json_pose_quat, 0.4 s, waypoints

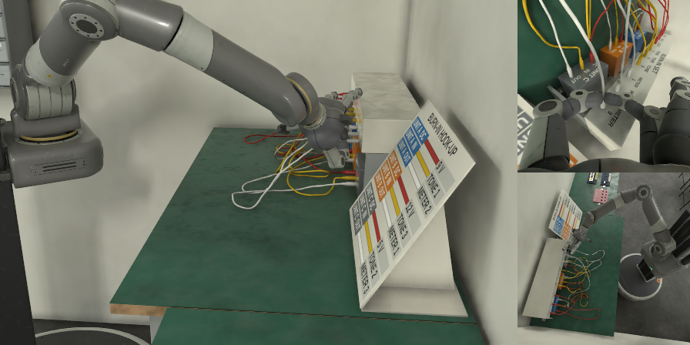R 669 -299 139, 76 39 -52, 31 48 82, 0, tips 0 -13 157, 30 115 165, 0 9 160, -30 115 165. Base. Camera -121 -1391 560, 43 83 -35, 89 -46 0
{"arm": {"position": [0.669, -0.299, 0.139], "rotation": [0.311, 0.341, 0.803, 0.376], "gripper": 0.000, "thumb": [0.000, -0.013, 0.157], "index": [0.030, 0.115, 0.165], "middle": [0.000, 0.009, 0.160], "ring": [-0.030, 0.115, 0.165]}, "base": [0.000, 0.000, 0.000]}

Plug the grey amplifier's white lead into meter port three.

{"arm": {"position": [0.679, -0.305, 0.139], "rotation": [0.312, 0.341, 0.803, 0.376], "thumb": [0.000, 0.002, 0.148], "index": [0.030, 0.103, 0.173], "middle": [0.000, -0.016, 0.142], "ring": [-0.030, 0.101, 0.173]}}
